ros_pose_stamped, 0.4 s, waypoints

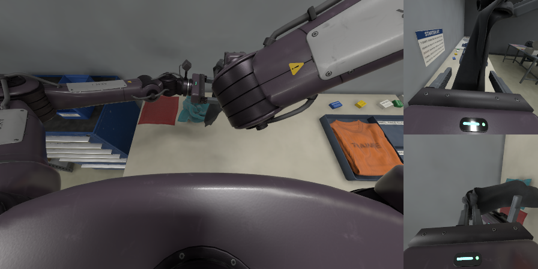R 485 -77 536, 91 1 -41, -41 -1 -91, 7. L 510 -80 418, 0 -99 -15, -100 0 0, 90. Base. Head 0 63. Camera 120 1 814, 45 0 -89, 0 -100 0
right_pose: {position: {x: 0.4846, y: -0.0771, z: 0.5357}, orientation: {x: -0.597, y: 0.590, z: -0.383, w: 0.385}}
right_gripper: {position: 0.0069}
left_pose: {position: {x: 0.5101, y: -0.0799, z: 0.4177}, orientation: {x: 0.535, y: -0.537, z: 0.461, w: 0.461}}
left_gripper: {position: 0.0898}
base: {forward: 0.0000, left: 0.0000, turn_left: 0.000}
head: {pan: -0.001, tilt: 1.100}

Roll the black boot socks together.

right_pose: {position: {x: 0.4848, y: -0.0773, z: 0.5359}, orientation: {x: -0.597, y: 0.589, z: -0.384, w: 0.386}}
right_gripper: {position: 0.0003}
left_pose: {position: {x: 0.5032, y: -0.0805, z: 0.4150}, orientation: {x: 0.537, y: -0.537, z: 0.460, w: 0.461}}
left_gripper: {position: 0.0548}
base: {forward: 0.0000, left: -0.0001, turn_left: 0.000}
head: {pan: 0.001, tilt: 1.099}
